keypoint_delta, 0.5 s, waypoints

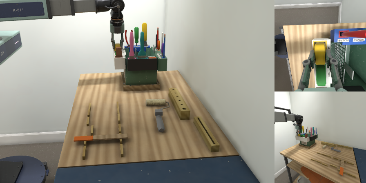R -106 365 1427, -2 98 22, 99 0 11, 27. Base. Camera 560, 0 41 91, 100 0 0

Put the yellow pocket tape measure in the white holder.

R500502500489499499511499501
